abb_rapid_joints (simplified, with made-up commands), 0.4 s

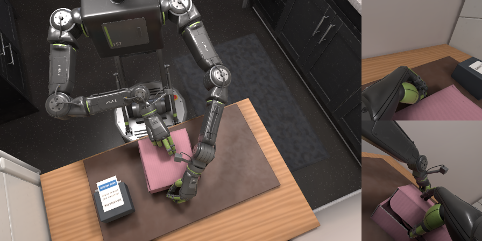R joints 73 14 -88 106 16 -78 80, 511 83 102, 36 11 -93, 89 27 37, 86, tips 14 -5 125, 23 96 126, 7 96 125, -10 41 60, -22 40 54. L joints 69 21 -72 49 93 -35 24, 695 63 45, -3 -65 -76, -100 4 0, 0, tips 15 -42 124, 24 -51 126, 6 -50 125, -10 -41 61, -22 -40 55. Torso joints 420. Camera 882 89 1139, -41 6 -91, 18 98 -2
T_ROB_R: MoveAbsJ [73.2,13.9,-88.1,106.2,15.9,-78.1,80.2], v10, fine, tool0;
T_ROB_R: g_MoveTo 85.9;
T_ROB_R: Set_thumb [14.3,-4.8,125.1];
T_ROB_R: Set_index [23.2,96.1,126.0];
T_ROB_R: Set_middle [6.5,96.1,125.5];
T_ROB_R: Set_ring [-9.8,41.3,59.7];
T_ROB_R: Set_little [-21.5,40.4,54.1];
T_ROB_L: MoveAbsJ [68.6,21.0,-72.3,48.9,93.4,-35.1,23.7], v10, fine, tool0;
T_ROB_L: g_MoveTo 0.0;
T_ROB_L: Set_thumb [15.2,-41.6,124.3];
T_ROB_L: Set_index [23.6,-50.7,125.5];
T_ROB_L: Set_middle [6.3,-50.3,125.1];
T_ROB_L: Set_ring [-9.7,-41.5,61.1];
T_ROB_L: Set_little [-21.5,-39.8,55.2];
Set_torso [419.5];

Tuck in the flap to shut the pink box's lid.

T_ROB_R: MoveAbsJ [74.7,12.4,-86.0,101.5,25.7,-77.6,75.2], v50, fine, tool0;
T_ROB_R: g_MoveTo 68.3;
T_ROB_R: Set_thumb [14.4,-1.7,126.0];
T_ROB_R: Set_index [23.2,91.0,126.0];
T_ROB_R: Set_middle [6.5,95.2,125.5];
T_ROB_R: Set_ring [-9.9,41.5,60.0];
T_ROB_R: Set_little [-21.1,40.3,53.9];
T_ROB_L: MoveAbsJ [68.7,20.9,-72.2,48.6,93.5,-35.2,23.5], v10, fine, tool0;
T_ROB_L: Set_thumb [15.2,-45.0,123.3];
T_ROB_L: Set_index [23.3,-47.9,124.9];
T_ROB_L: Set_middle [6.2,-48.5,124.3];
T_ROB_L: Set_ring [-9.8,-41.3,61.5];
T_ROB_L: Set_little [-21.3,-39.8,55.0];
